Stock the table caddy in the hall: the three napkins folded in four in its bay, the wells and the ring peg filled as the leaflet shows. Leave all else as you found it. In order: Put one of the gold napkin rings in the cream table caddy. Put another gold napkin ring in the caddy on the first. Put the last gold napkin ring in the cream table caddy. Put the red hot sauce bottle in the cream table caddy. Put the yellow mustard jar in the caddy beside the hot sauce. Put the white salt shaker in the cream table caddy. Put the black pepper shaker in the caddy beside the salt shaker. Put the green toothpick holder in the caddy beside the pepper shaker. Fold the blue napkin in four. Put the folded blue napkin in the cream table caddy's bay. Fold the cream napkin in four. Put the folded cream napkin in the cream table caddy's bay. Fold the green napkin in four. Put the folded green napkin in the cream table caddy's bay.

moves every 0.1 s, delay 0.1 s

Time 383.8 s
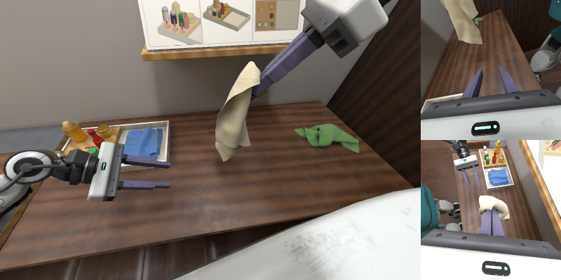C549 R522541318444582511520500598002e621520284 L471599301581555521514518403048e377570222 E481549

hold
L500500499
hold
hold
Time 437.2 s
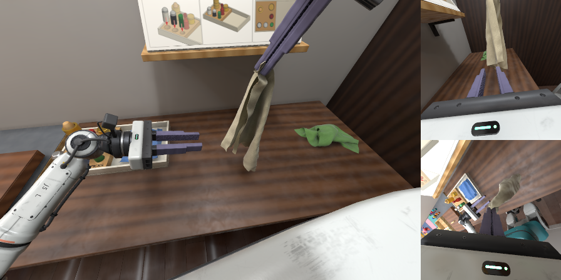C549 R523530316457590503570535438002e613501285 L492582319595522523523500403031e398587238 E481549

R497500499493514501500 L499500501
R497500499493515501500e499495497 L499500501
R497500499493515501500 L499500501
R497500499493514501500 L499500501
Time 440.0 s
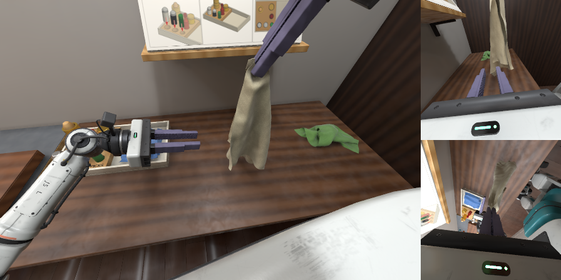C549 R520530315456590503530518406002e613499284 L491582320595521522523500403031e398586238 E481549

R500499501500501500500 L500500499500498500500
R499499502499503500500 L500501497500497500500
R498498502497505500500 L499503494500495500500
R497498503496506500500 L499503493500493499500
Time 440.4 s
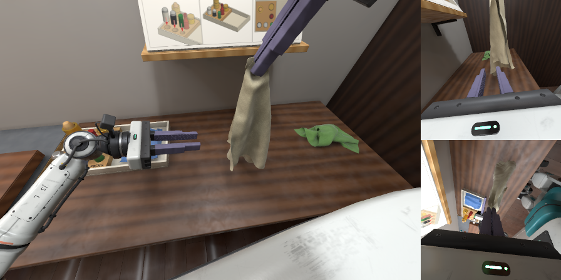C549 R520530316456590503527517405002e612498284 L491582319594521525526500403031e398587237 E481549

R497498504496508500500 L499503492500492499500
R497498504496509501500 L499503491500491500500
R497497504497509501500e497494498 L499504490500491500500
R497497504496509500500e496493498 L498504490500491500503
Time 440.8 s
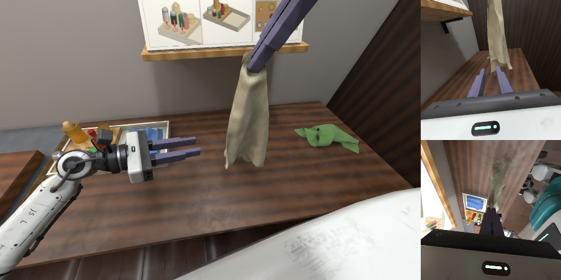C549 R518529318455589503513510401002e611496284 L491584315590521539540500408031e393588226 E481549

R496497504496509500500e495494500 L498503490500491500500
R496497505496508500500e495495501 L499503490500491500500
R497497504496508501500e496496501 L499504490500492500500
R497497504496509501500e497496500 L498504490500492499500
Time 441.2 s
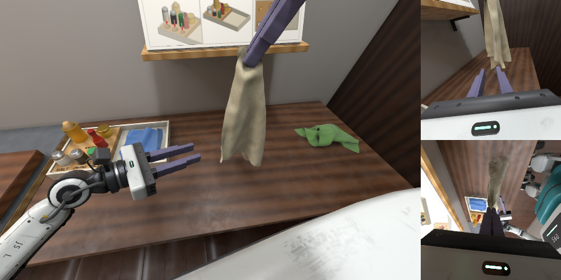C549 R517527320455589503500503400002e609494284 L490585310583521551552500415034e390588217 E481549

R497497505496509500500 L498503490500491499500
R496498504496509500500 L498503490500491500500
R496498504496509500500 L498503491500491500500
R497497504496508501500 L499503490500491500500
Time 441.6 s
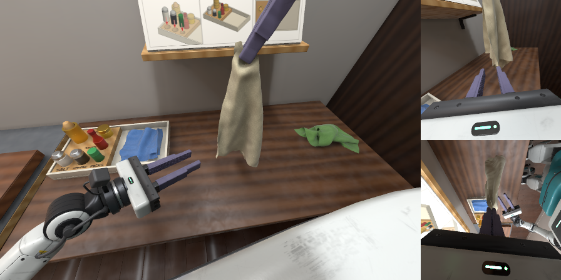C549 R515526321456590503488498401002e607492285 L489586306577521561562500422034e391591210 E481549

R497497504496508501500 L499503491501492500500
R497498504496507500500 L498503492501493500500
R498498503497505500500 L498503494500494500500
R499499501498504500500 L499501497500496500500
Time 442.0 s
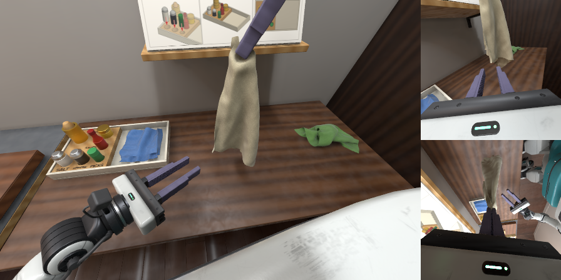C549 R514525323455590503477492403002e605490285 L488587302569520570571500429034e398596199 E481549

L500501499
R499500501
L499500500
R500500500
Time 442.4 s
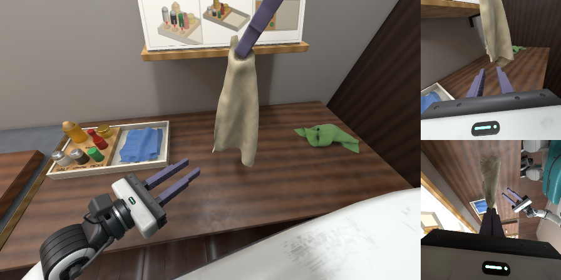C549 R514525323456590503475490404002e605490285 L488588302567520571573500431034e400598196 E481549

hold
hold
hold
hold
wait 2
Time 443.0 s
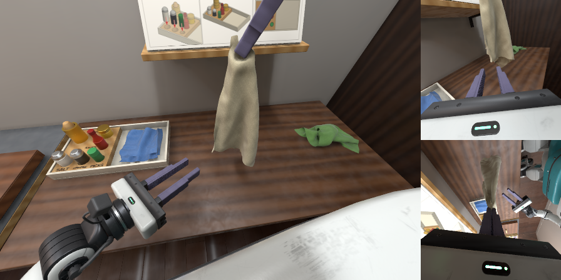C549 R514525323455590503475491404002e605490285 L488588302567520571573500431034e400598196 E481549

hold
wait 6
L502500501
L504500503500500500497
L506500506
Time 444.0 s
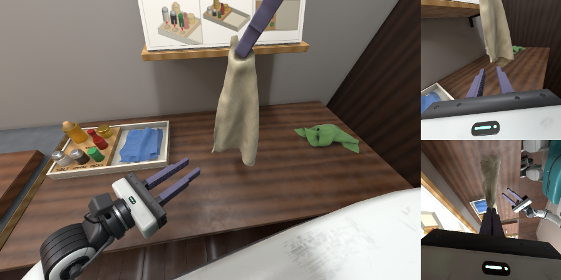C549 R514525323455590503475491404002e605490285 L488588302567520571573500431034e401598197 E481549

L508500508
L510499509500500499500
L511499510500500499496
L511500510501500500500
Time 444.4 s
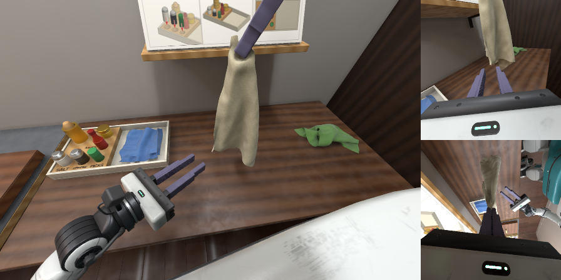C549 R514525323456590503475491404002e605490285 L493587307568519571572500431027e406602202 E481549

L511500510
L511499510501500499500
L511500511
L510500511
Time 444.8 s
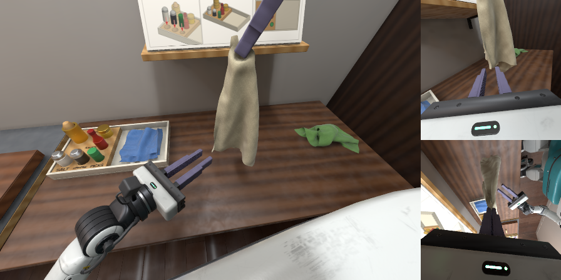C549 R514525323456590503475491404002e605490285 L497587311568518571572500431027e411604205 E481549

L510501510
L510502509
L508502509
L506502507
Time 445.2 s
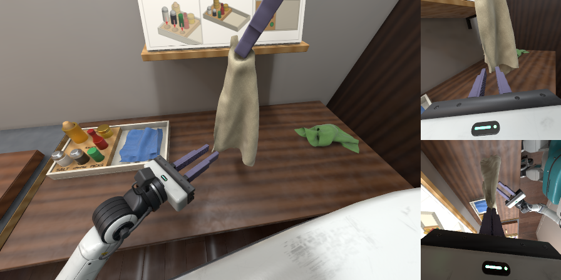C549 R514525323456590503475491404002e605490285 L502588315568518571572500431027e416606210 E481549

L504501504
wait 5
L500500500500500500473
hold
hold
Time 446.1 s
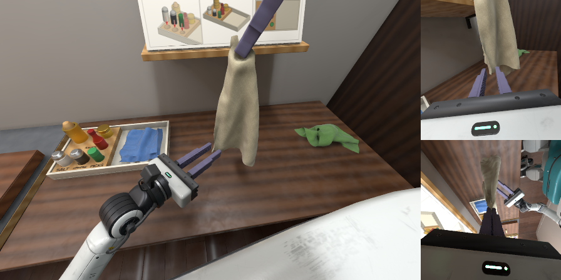C549 R514525323455589503475491404002e605490285 L503588317568518571572500431027e418607212 E481549

hold
hold
hold
hold
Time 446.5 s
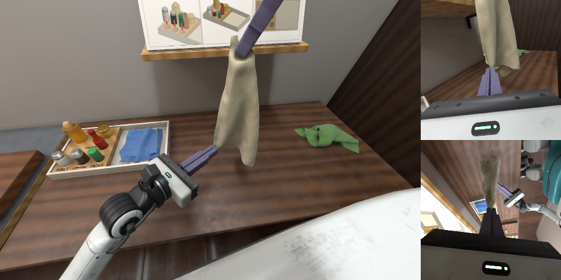C549 R514525323455589503475491404002e605490285 L503588317568518571572500431001e418607212 E481549

hold
hold
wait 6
R502501499 L498499499499501501500
R504503498500499499500 L496497497498502502500
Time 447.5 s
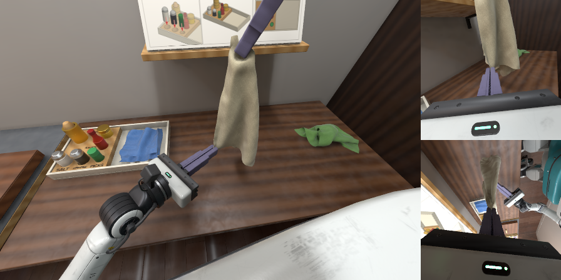C549 R514525323455589503475491404002e605490285 L503588316568518571572500431001e417606213 E481549

R507505496500498499500 L493494496496504505500
R509507495500498499500 L490492494495506507500
R512507494500498498500 L488490492494507508500
R513508493500497498500 L487489492494507508500
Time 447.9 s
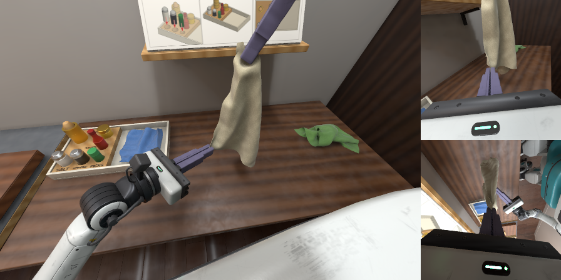C549 R517528321457590502477491403002e607492285 L499585314571528565567501426001e412603218 E481549

R512509493500497498500 L487490492494508508500
R512509494500497498500 L487490491494508508500
R513508494499497498500 L486489491493508508500
R513508493499497498500 L486489491493508509500
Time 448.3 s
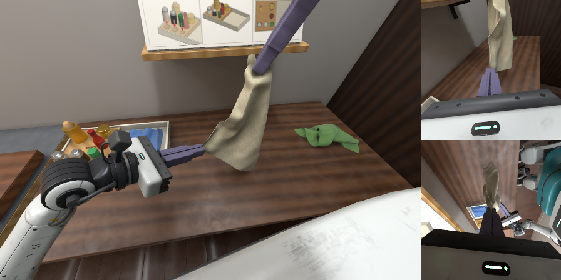C549 R523531319459591500481492402002e611495283 L493581310573542554558502419001e402595228 E481549

R512508493500497498500 L487489491494508509500
R512508493500497498500e509513499 L487489491494507508500
R512508493500497498500 L487488491494507509500
R512509492 L489487491494507509500
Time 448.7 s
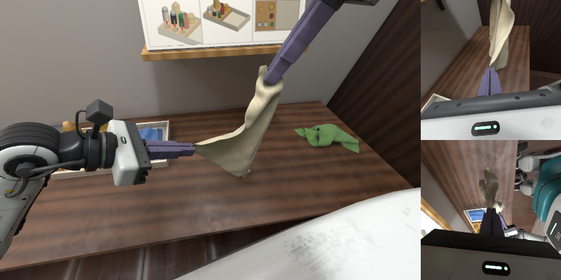C549 R528535315462592498486492401002e615500282 L487575306572557541549501413001e396584238 E481549

R510508490499498499500 L493485490495507510500
R509507489499498499500 L497483488497506511500
R509507489499498499500 L498482488497506511500
R509507488 L498482488497506511500
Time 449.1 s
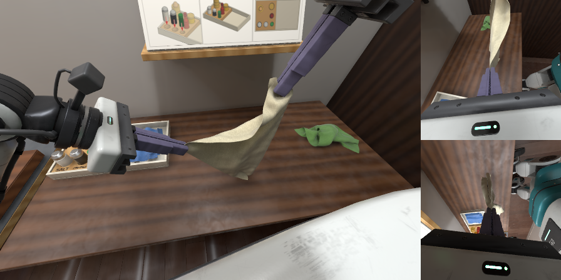C549 R533538311463593497489492401002e618504281 L484568301565570530540503408001e394573248 E481549

R509507488499499499500 L499481489497506511500
R509507488499499499500 L499481489497506511500
R508507488499498499500 L498481488498507511500e505461520
R508506488499498499500 L499481488498506511500e500456515
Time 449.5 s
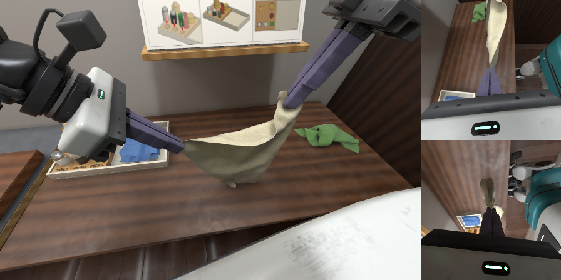C549 R537542305464593495491491401002e622510278 L483559296553582520529505404001e397555262 E481549

R508506488499499499500 L498480488497506511500e502454513
R509507488499499499500 L498480489497506511500e503454510
R509507489499498499500 L499482489498506510500e504457507
R507506490 L498484490498505509500e506461504
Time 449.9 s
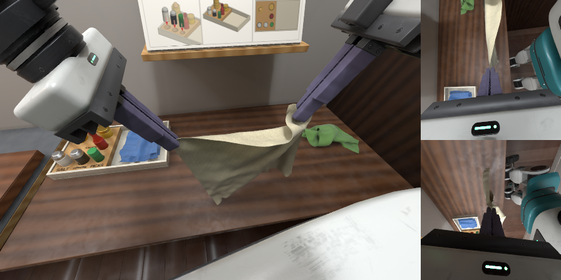C549 R541545300466594493493490401002e625515276 L483551291540591513519506402001e398535266 E481549

R505504492499499499500 L498487493498504507500e505470502
R504503495 L499491496499503504500e503480500
L500496498
hold
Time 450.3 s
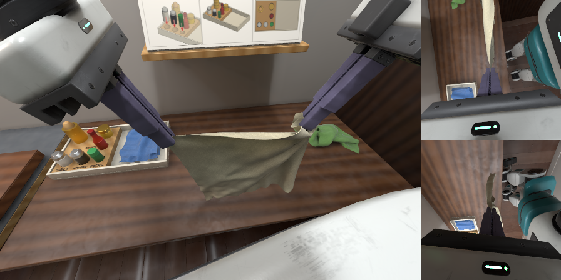C549 R542546297466594492493489401002e626517275 L482546288533594510515505401001e399525267 E481549

hold
hold
hold
hold
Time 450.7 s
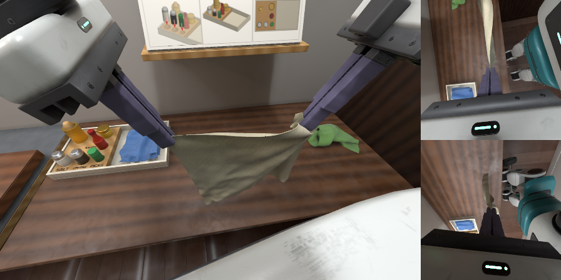C549 R542546297467594492493489401002e626517275 L482546288534594510515505401001e399525266 E481549

hold
hold
hold
hold
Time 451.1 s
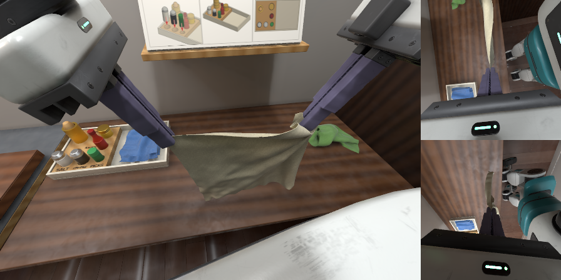C549 R542546297467594492493489401002e626517275 L482546288534594510515505401001e399525266 E481549

hold
hold
hold
hold
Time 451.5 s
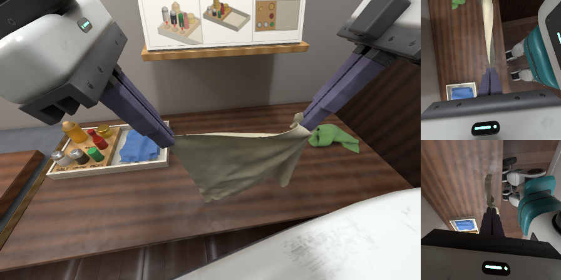C549 R542546297467594492493489401002e626517275 L482546288534594510515505401001e399525266 E481549

hold
hold
hold
hold
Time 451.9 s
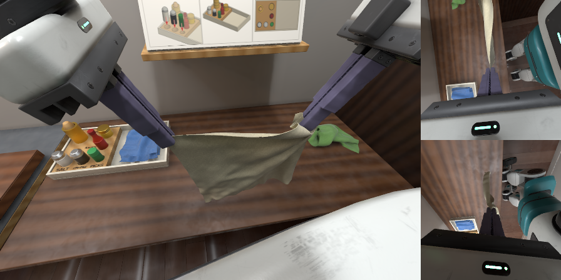C549 R542546297467594492493489401002e626517275 L482546288534594510515505401001e399525266 E481549

hold
hold
hold
hold
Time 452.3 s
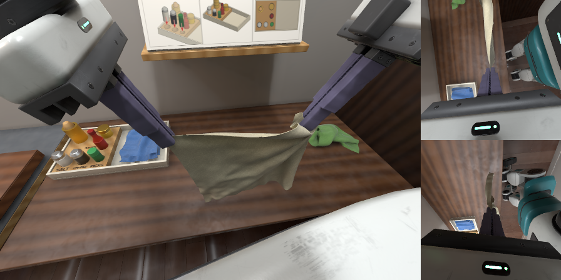C549 R542546297467594492493489401002e626517275 L482546288534594510515505401001e399525266 E481549

hold
hold
hold
hold
